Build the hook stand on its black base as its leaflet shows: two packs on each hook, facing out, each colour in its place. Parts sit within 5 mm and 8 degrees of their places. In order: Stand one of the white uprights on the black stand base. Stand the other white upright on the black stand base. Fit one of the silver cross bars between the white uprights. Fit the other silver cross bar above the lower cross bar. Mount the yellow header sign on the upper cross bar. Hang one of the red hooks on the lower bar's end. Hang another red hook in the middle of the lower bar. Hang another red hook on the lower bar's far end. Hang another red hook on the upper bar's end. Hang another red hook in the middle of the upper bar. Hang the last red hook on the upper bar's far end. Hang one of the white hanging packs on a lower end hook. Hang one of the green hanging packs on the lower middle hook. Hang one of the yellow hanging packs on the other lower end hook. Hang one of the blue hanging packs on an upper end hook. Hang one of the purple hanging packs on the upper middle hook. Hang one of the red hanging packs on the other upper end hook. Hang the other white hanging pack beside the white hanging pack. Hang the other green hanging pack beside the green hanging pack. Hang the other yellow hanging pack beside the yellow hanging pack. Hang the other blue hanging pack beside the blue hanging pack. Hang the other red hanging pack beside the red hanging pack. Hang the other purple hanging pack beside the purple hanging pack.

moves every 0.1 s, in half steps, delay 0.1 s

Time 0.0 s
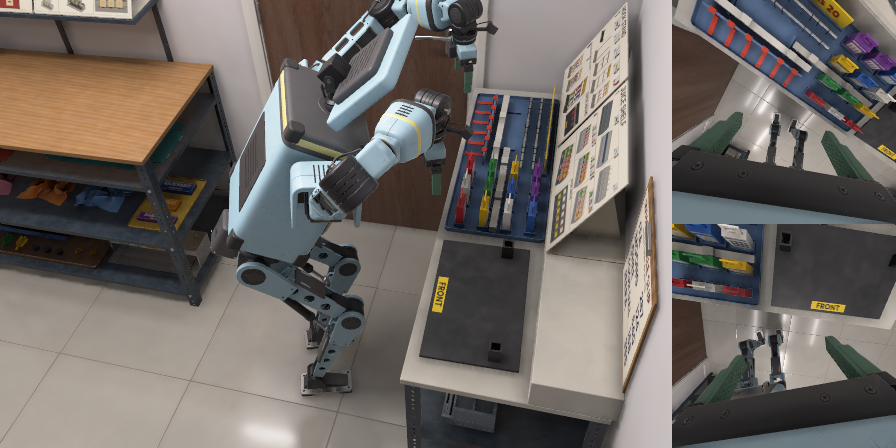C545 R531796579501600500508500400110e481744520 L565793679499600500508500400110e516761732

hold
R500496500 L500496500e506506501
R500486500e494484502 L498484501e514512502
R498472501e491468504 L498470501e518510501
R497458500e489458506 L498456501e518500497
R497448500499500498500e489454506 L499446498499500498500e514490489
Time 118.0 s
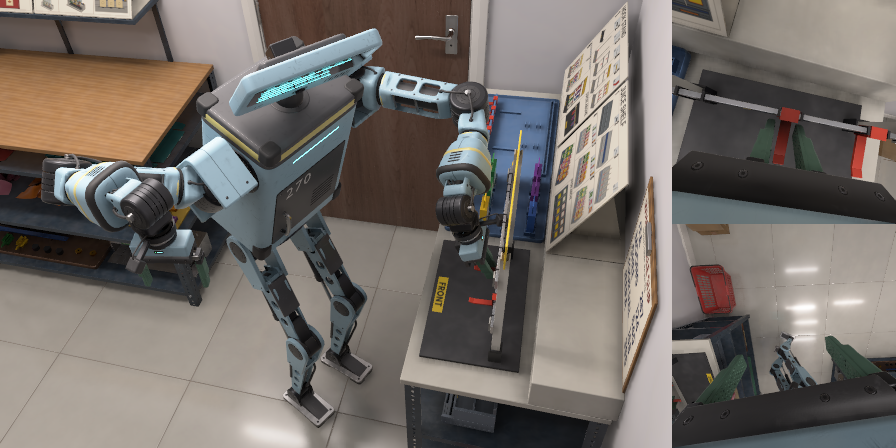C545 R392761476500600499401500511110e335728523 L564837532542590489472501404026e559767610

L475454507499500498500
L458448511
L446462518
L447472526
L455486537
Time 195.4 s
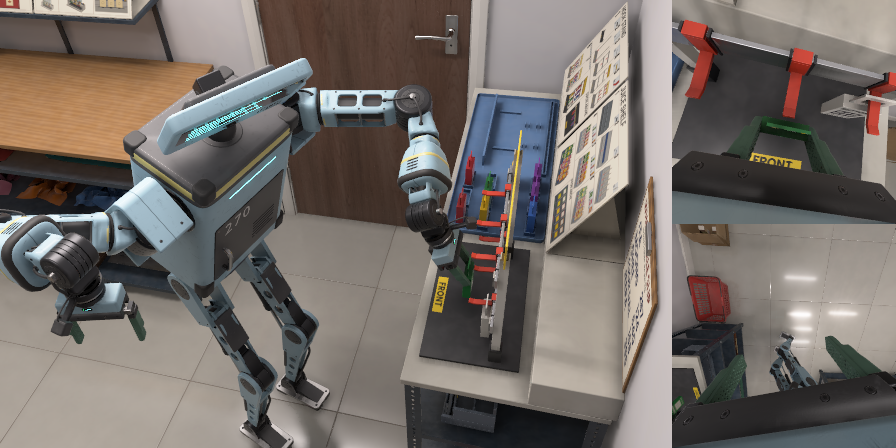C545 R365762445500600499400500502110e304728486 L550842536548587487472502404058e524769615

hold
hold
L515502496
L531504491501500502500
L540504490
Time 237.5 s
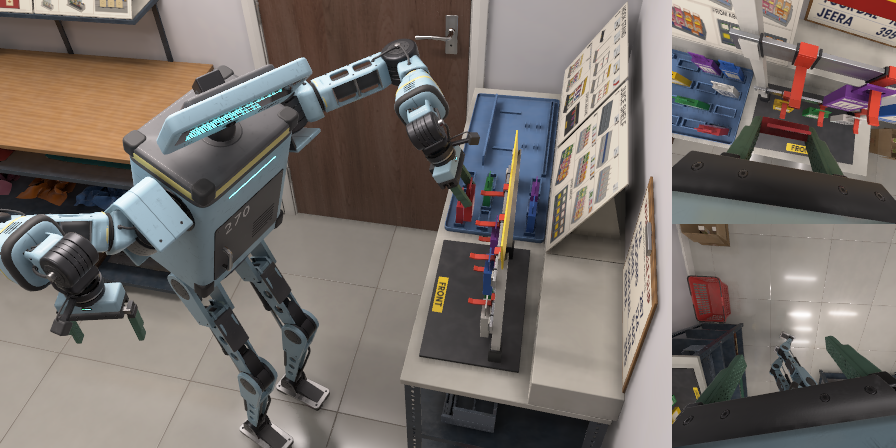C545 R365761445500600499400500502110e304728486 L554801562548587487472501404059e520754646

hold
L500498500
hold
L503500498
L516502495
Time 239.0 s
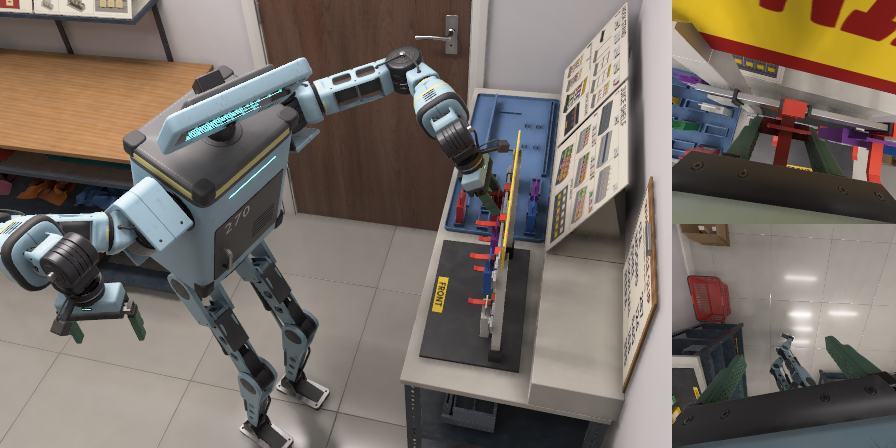C545 R365761445500600499400500502110e304728486 L570804557548587486472501404059e522755638

hold
hold
hold
L500500500500498500511
hold
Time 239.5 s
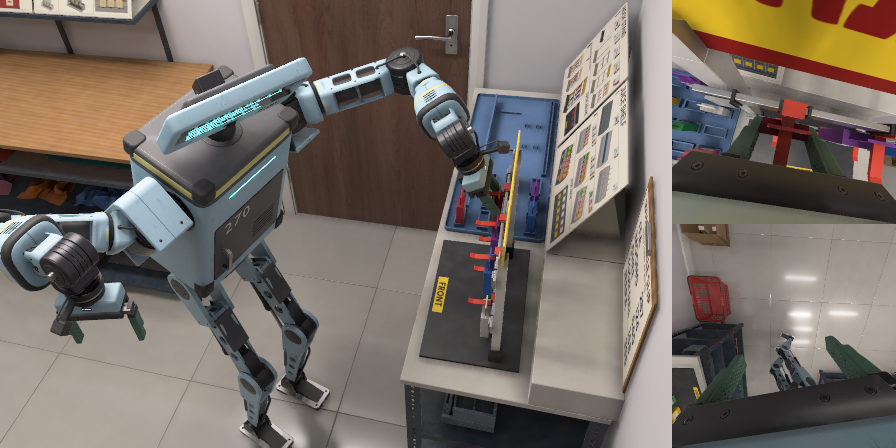C545 R365761445500600499400500502110e304728486 L570804557548587486472500404059e522755638

hold
hold
hold
hold
L478484507
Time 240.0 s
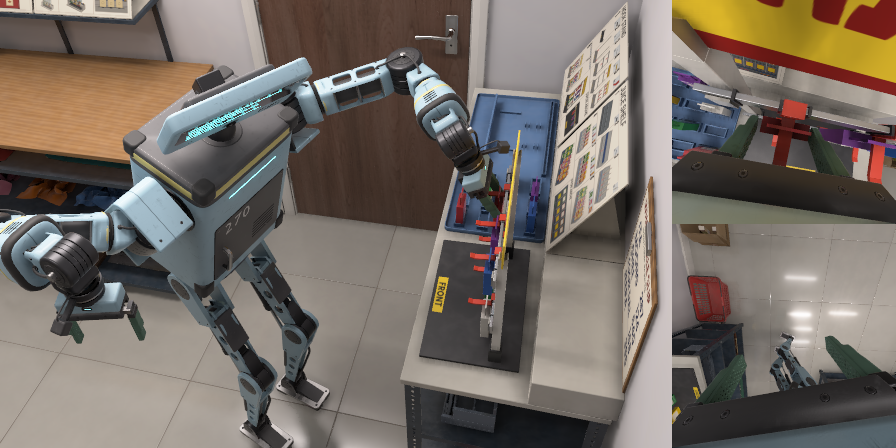C545 R365761445500600499400500502110e304728486 L570804557548587487473500404070e522755638

L455468514499502498500
L433462524
L418472527e488480537
L421482528e489484531
L437492526
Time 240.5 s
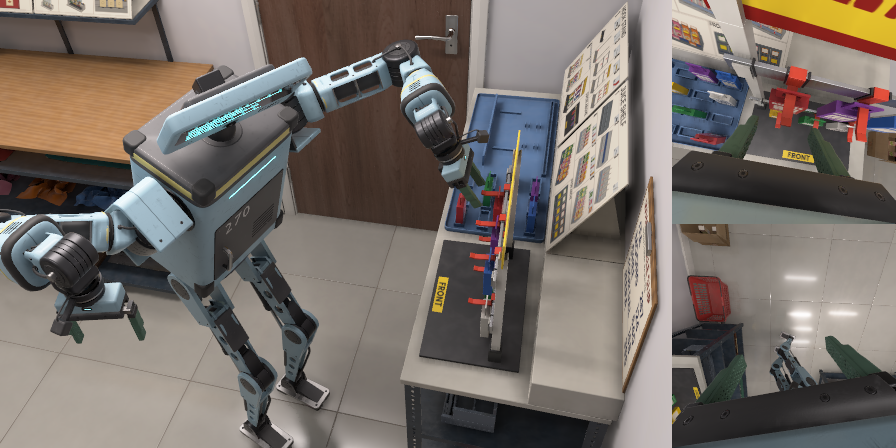C545 R365761445500600499400500502110e304728486 L556798561549586485472500404070e520752645

L465504527
L495518529
L523538543
L541552554
L551562564
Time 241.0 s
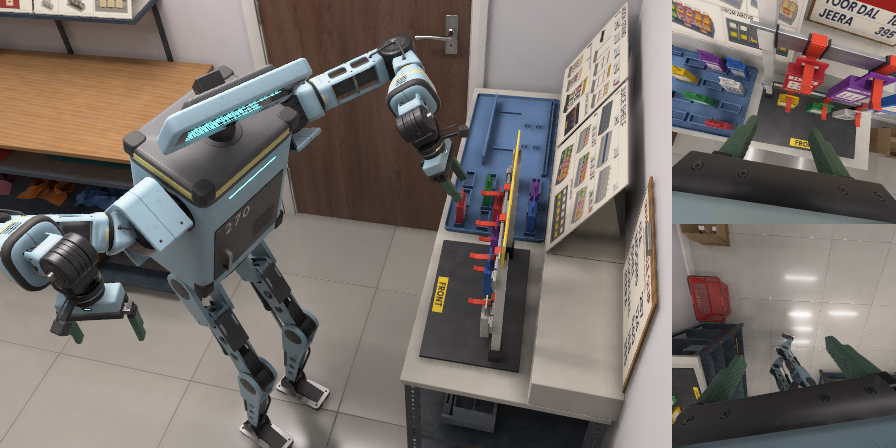C545 R365761445500600499400500502110e304728486 L549801569549586486472500404070e518754654

L555564569500502500500
L556566570e477528550
L555566569
L554564567500502500500
L552566568
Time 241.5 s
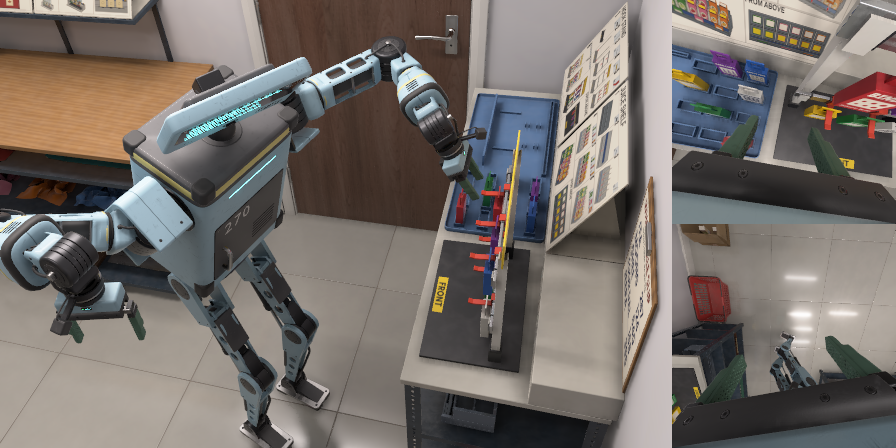C545 R365761445500600499400500502110e304728486 L563818587548586485471500404070e512763668

L548556559
L541550547
L536550528
L535554513
L528550501
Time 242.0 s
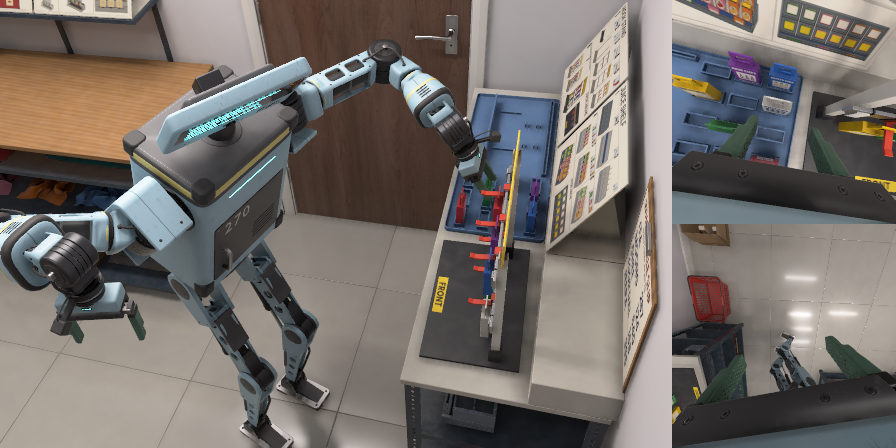C545 R365761445500600499400500502110e304728486 L575833602548587485470500405070e509768673

L519538495e513500480
L510520497500500500500
hold
hold
hold
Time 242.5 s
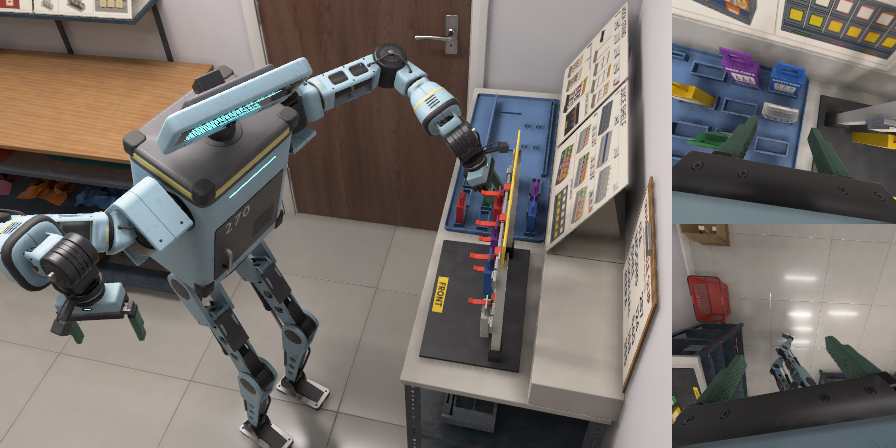C545 R365761445500600499400500502110e304728486 L580842602548587485470500405070e512769669

L511516502
L522532503503500500500
L526540501
L524540495
L519534495
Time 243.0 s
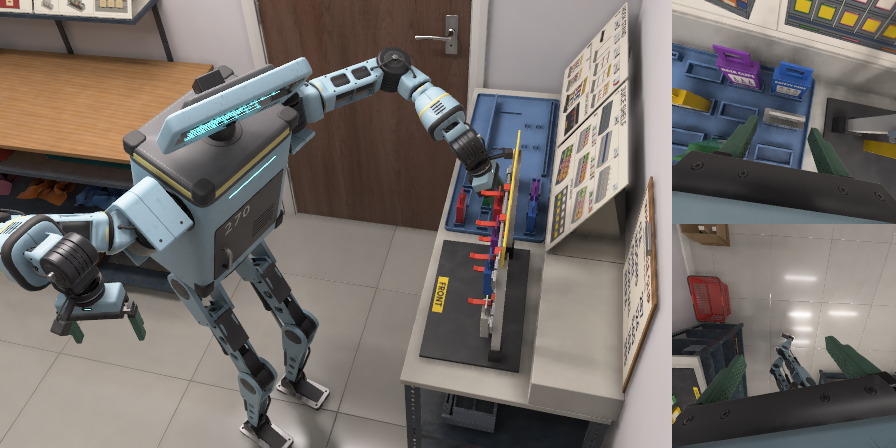C545 R365761445500600499400500502110e304728486 L584847602547587486470501405070e513771666

L515526496
L508514497
L503504498
hold
L500500500500500500496
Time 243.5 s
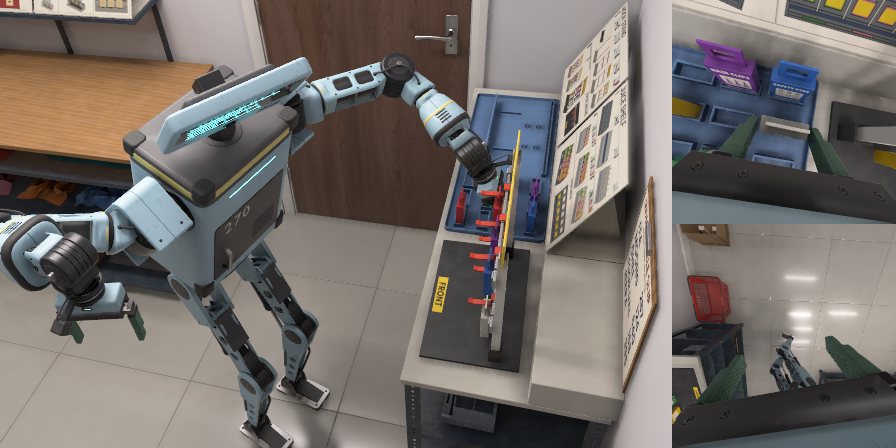C545 R365761445500600499400500502110e304728486 L587853601548587486470501405070e516773662

hold
L500500500500500500496
hold
L500500500500500500496
hold
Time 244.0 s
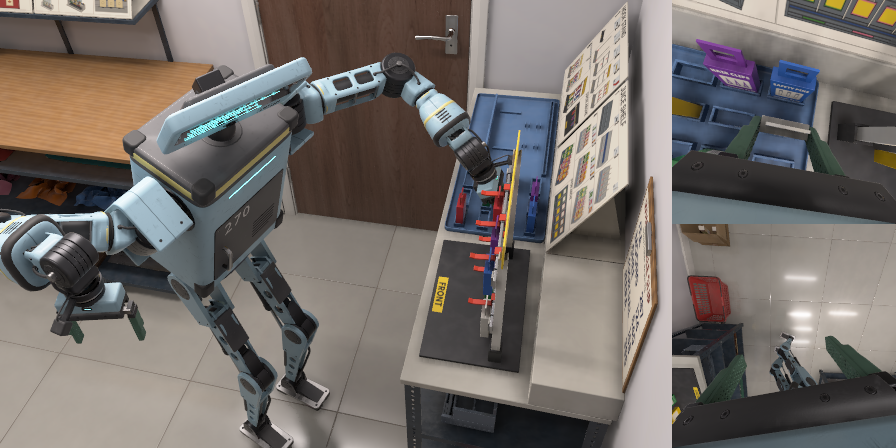C545 R365761445500600499400500502110e304728486 L587853601548587486470501405061e516773662

L500500500500500500496
hold
L500500500500500500496
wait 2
L500472500
L498440501
L500410503
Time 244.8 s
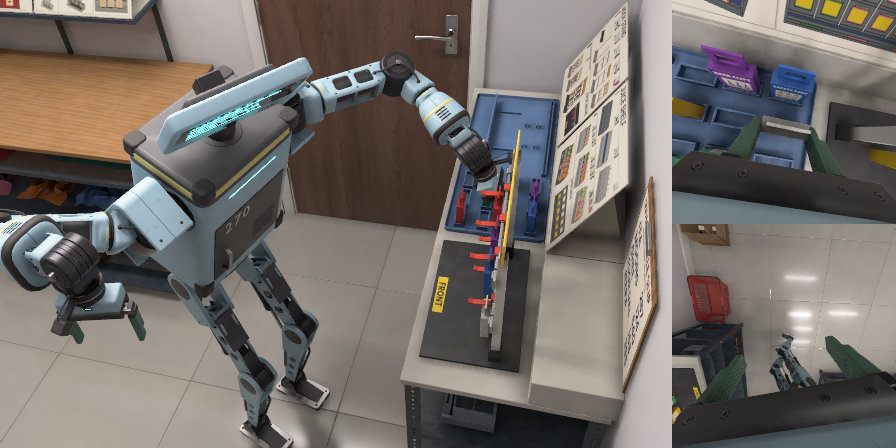C545 R365761445500600499400500502110e304728486 L587849601548587486470501405058e515772662

L498398501e489468521
L495398496
L487412490
L474442479
L459474466
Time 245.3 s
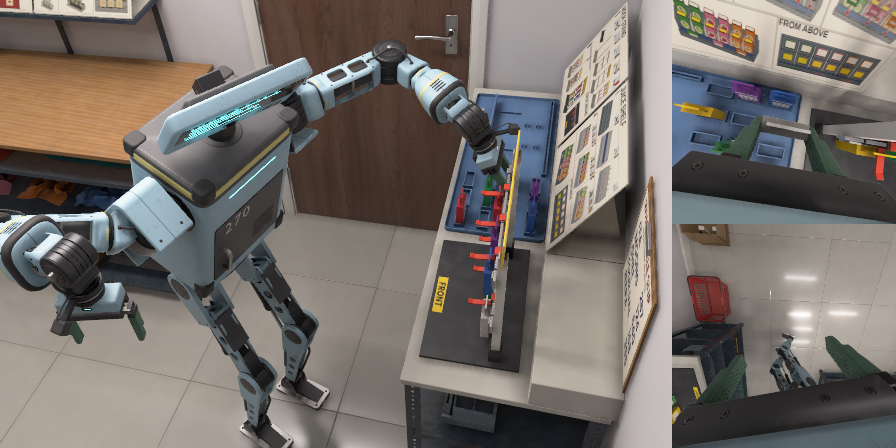C545 R365761445500600499400500502110e304728486 L585824600548587486470501405058e512765667

L440498448
L426508433e511492479
L420514425e515490471
L421514422e520494457
L423516418e525496443
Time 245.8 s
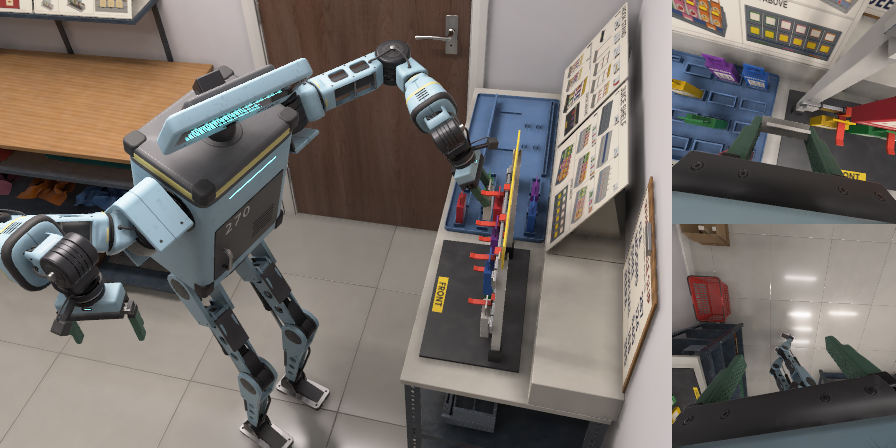C545 R365761445500600499400500502110e304728486 L567825584548587486470501405058e515763663

L429516413e528496431
L435520408498498501500e528498418
L442518404e525498408
L449518400e520500397
L454522399500500500500e515508394
